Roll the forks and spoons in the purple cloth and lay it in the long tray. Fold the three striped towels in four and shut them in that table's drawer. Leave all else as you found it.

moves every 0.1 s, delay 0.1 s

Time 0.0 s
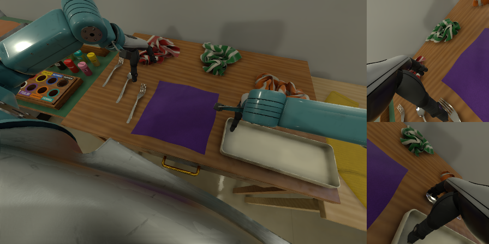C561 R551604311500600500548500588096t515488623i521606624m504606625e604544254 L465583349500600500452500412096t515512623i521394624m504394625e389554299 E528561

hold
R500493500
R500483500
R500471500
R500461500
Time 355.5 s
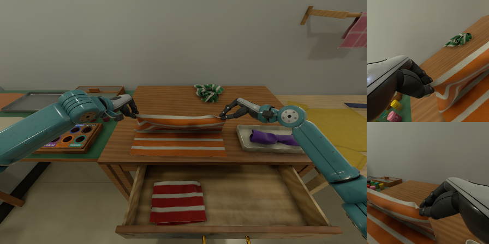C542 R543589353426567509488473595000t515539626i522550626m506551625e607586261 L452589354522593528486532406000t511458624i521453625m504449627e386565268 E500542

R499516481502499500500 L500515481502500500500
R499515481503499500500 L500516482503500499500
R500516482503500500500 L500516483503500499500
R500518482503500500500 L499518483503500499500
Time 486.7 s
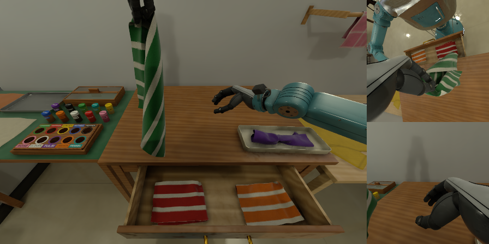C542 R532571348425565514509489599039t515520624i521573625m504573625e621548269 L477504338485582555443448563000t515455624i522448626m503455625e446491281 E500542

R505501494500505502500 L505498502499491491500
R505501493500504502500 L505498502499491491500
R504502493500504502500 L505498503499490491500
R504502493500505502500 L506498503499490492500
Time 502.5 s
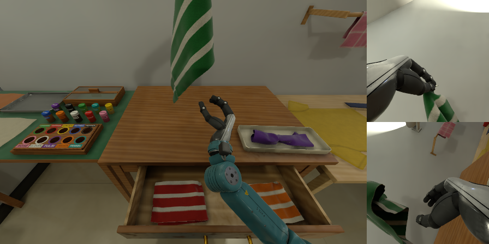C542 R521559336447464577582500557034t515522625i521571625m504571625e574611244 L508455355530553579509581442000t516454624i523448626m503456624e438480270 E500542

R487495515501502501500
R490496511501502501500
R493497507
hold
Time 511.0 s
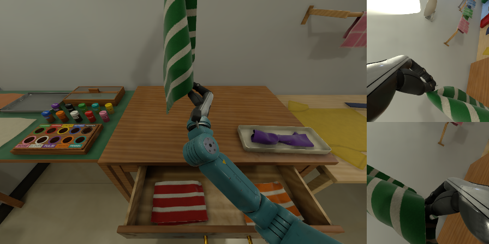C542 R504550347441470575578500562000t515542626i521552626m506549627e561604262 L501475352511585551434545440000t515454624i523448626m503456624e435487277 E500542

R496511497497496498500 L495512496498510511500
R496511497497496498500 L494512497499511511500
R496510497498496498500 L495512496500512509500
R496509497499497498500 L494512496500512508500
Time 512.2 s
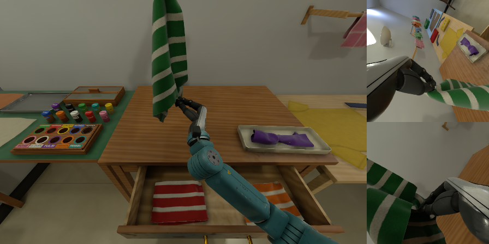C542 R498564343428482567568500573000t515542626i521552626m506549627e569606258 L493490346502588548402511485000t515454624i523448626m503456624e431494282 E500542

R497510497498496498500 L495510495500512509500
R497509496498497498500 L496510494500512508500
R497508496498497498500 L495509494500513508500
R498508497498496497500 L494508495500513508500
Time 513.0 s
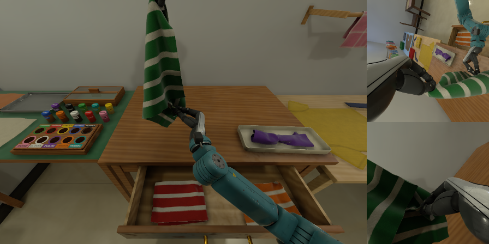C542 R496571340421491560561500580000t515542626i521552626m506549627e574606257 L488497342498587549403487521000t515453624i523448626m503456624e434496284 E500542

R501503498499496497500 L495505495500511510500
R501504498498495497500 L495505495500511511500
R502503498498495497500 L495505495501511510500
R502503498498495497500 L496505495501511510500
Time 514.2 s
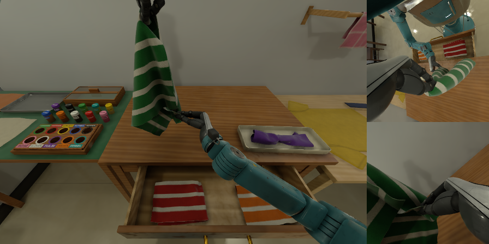C542 R499575338410505544544499590000t515542626i521551626m506549627e590598262 L481503337486583554439450561000t515453624i523448626m503456624e447493282 E500542

R504499500499494496500 L493503499501511510500e503493493
R507498501499494494500 L494504499502512508500e495496497
R510497502499494493500 L493504499503513507500
R511496502500493492500 L491504500504513507500
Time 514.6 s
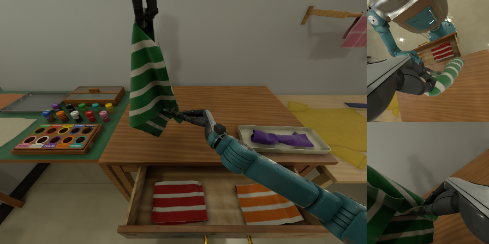C542 R501574338408512536536498593000t515542626i521551626m506549627e596592265 L479505336485579559457441568000t515453624i523448626m503456624e447491280 E500542

R513494502500492491500 L492503499504513507500
R516492502500492492500 L493503499503513506500
R518491503500493492500 L492504500503512506500
R519491504499493492500 L491504501503512506500e487496496
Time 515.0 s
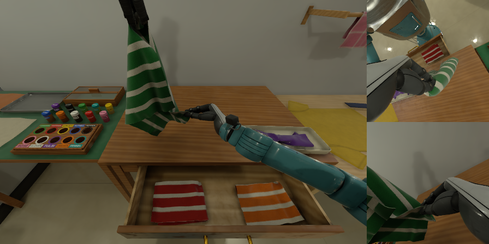C542 R507572338406523526525495597000t515542626i521551626m506549627e606580268 L475506337490575565476434572000t515453624i523448626m503456624e440490280 E500542

R519490504499493492500 L491503501503512506500e487494493
R516492502500495494500 L493502500503510505500e490495495
R511495501500497496500 L496502500502507504500
R505498501500498497500 L498501501
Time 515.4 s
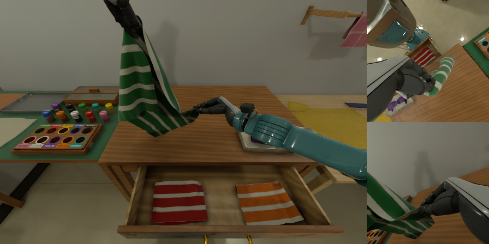C542 R514569339407532518517493598000t515543626i521551626m506549627e615566268 L472507337494571570493430571000t515453624i523448626m503456624e435489278 E500542

hold
hold
hold
hold
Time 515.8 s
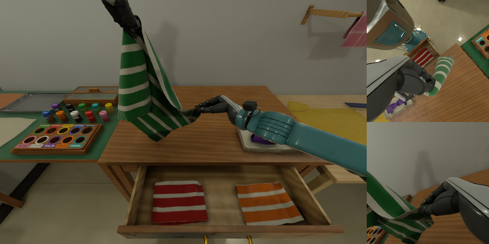C542 R515568339408534517516493599000t515543626i521551626m506549627e616564268 L472507337495571570495429571000t515453624i523448626m503456624e434489278 E500542

hold
hold
L500499500500501500500
hold
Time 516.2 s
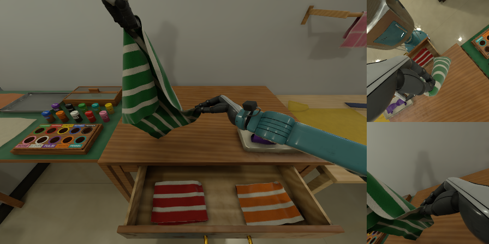C542 R515568339408534517516493599000t515543626i521551626m506549627e616564268 L472507337495571570495430571000t515453624i523448626m503456624e434489278 E500542

L500500500
hold
hold
hold
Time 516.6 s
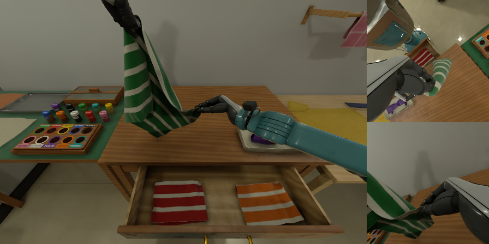C542 R515568339408534517516493599000t515543626i521551626m506549627e616564268 L472507337495571570495430571000t515453624i523448626m503456624e434489278 E500542

hold
hold
hold
hold
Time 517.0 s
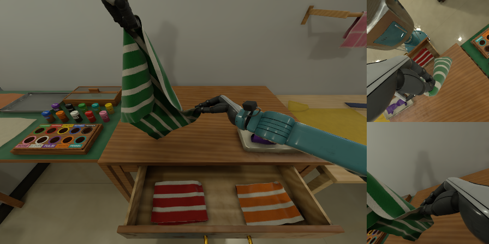C542 R515568339408534517516493599000t515543626i521551626m506549627e616564268 L472507337495571570495430571000t515453624i523448626m503456624e434489278 E500542

hold
hold
hold
hold
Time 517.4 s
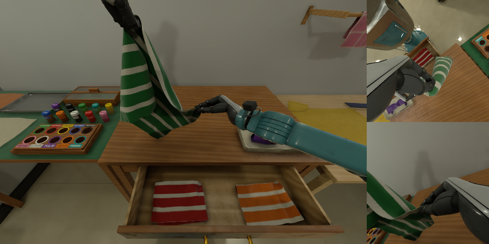C542 R515568339408534517516493599000t515543626i521551626m506549627e616564268 L472507337495571570495430571000t515453624i523448626m503456624e434489278 E500542

hold
hold
hold
hold
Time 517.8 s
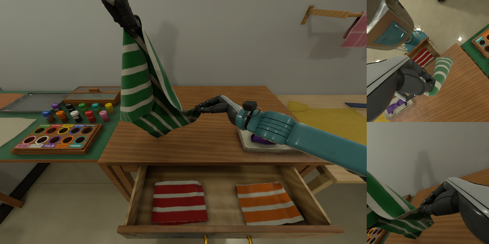C542 R515568339408534517516493599000t515543626i521551626m506549627e616564268 L472507337495571570495430571000t515453624i523448626m503456624e434489278 E500542

hold
hold
hold
hold
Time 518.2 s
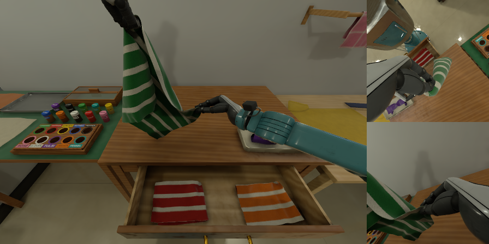C542 R515568339408534517516493599000t515543626i521551626m506549627e616564268 L472507337495571570495430571000t515453624i523448626m503456624e434489278 E500542

hold
hold
hold
hold
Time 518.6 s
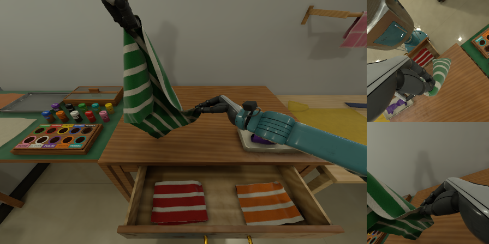C542 R515568339408534517516493599000t515543626i521551626m506549627e616564268 L472507337495571570495430571000t515453624i523448626m503456624e434489278 E500542

hold
hold
hold
hold
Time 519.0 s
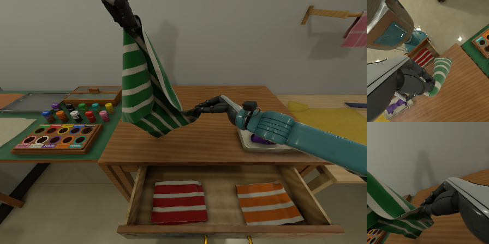C542 R515568339408534517516493599000t515543626i521551626m506549627e616564268 L472507337495571570495430571000t515453624i523448626m503456624e434489278 E500542

hold
hold
hold
hold
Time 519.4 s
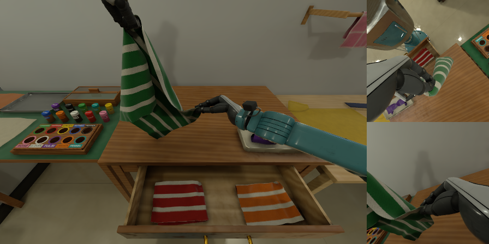C542 R515568339408534517516493599000t515543626i521551626m506549626e616564268 L472507337495571570495430571000t515453624i523448626m503456624e434489278 E500542

R503495501501500498500 L499500501
R507490501501500495500 L498501501500499501500
R511485501502500491500 L496503502500498502500
R513481501503500489500e509469501 L495504503499498503500
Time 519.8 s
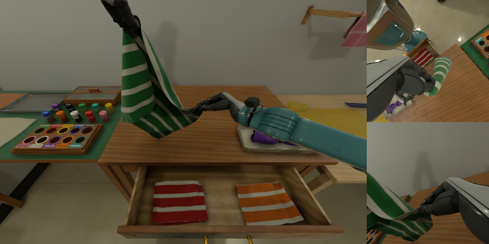C542 R517566339409538518515491598000t515543626i521551626m506549626e617561268 L471507337494571570495430571000t515453624i523448626m503456624e434489278 E500542

R514479501503500487500 L494506503499498502500
R514479502503500487500 L494508503499498502500
R514480502503499487500 L492509503499498503500
R514480502503499487500 L493510503498498503500
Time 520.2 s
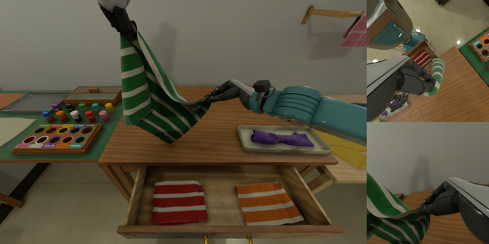C542 R523558340418553520513484598000t515543625i521551626m506549626e621549269 L469510339489572569495430572000t515453624i523448626m503456624e434490279 E500542

R514480502503500487500 L493510504498498503500
R514480502504500487500 L492511504499498503500
R514481502504501487500 L492512504499498503500
R514482502504501487500 L492513504499498503500
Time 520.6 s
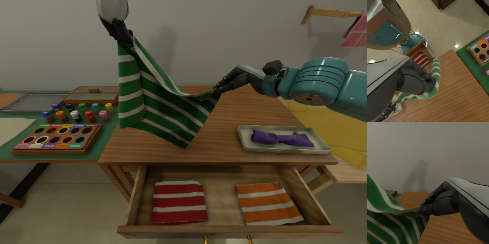C542 R530550341429566523509476597000t515543625i521551626m506549626e622540268 L465515340484572567496432573000t515453624i523448626m503456624e433491280 E500542

R514482503505501487500 L491515504498497504500
R514482503505502487500 L491517504498497505500e498501501
R513482503505502487500 L491520504498497505500e499499500
R513482502505502487500 L491521504498497505500e498502501
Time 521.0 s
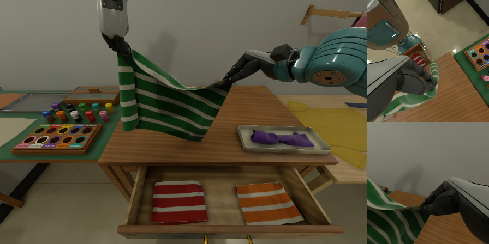C542 R536543342443577529506468595000t515543625i521551626m506549626e622534267 L461522342477573565498433574000t515453624i523448626m503456624e432494282 E500542

R513484503505502487500 L490524505498497504500e496507504
R512484504505502487500 L489524505498497504500
R510488503504502490500 L491519504498498504500
R507492501503501493500 L494513502
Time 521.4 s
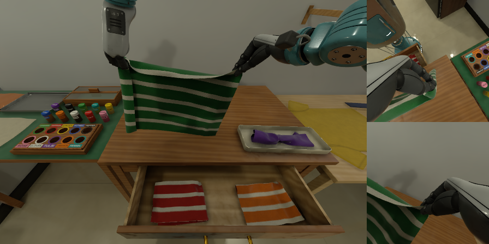C542 R542536344459584536502461592000t515543625i521551626m506549626e621529267 L457531344470573561498435576000t515453624i523448626m503456624e430495283 E500542

R504496500 L498506501500499501500
hold
L500500500
hold
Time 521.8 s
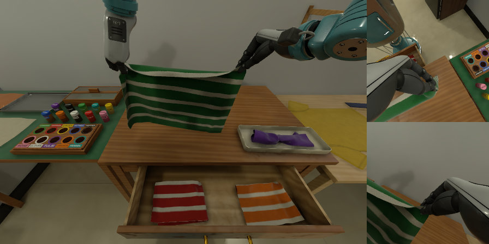C542 R544535344463585538501459591000t515543625i521551626m506549626e621527267 L455534344468573561499436576000t515453624i523448626m503456624e429497284 E500542

hold
hold
hold
hold
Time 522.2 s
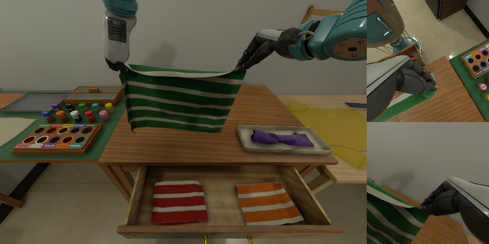C542 R544535344463584538501459591000t515543625i521551626m506549626e621527267 L455534344468573561499436576000t515453624i523448626m503456624e429497284 E500542

hold
hold
hold
hold
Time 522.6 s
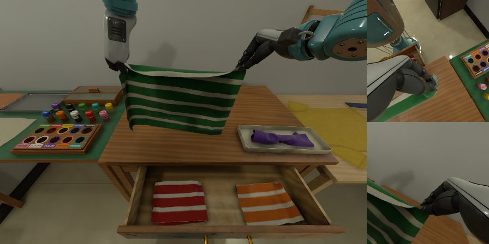C542 R544535344463585538501459591000t515543625i521551626m506549626e621527267 L455534344468573561499436576000t515453624i523448626m503456624e429497284 E500542

hold
hold
hold
hold
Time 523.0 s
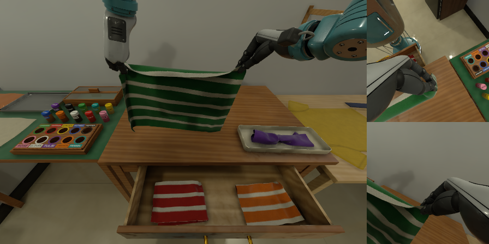C542 R544535344463585538501459591000t515543625i521551626m506549626e621527267 L455534344468573561499436576000t515453624i523448626m503456624e429497284 E500542

hold
hold
hold
hold
